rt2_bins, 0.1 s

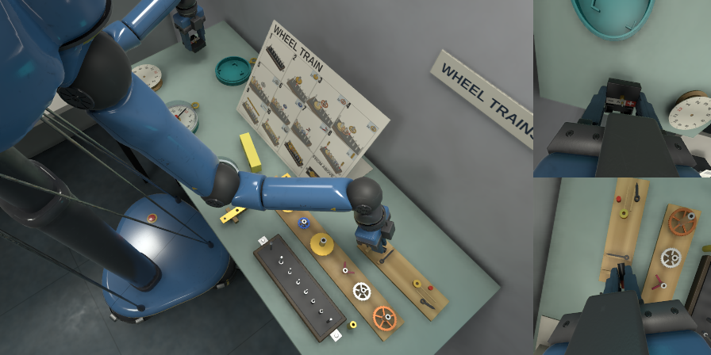R 313 -717 83, 6 -40 -91, -99 -14 0, 12. L 585 164 81, 0 0 -100, -99 12 0, 53. Base. Camera -69 -659 955, 37 29 -88, 60 -80 -1

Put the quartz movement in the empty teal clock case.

0 131 147 128 129 128 139 255 130 114 128 127 128 153 139 128 128 128
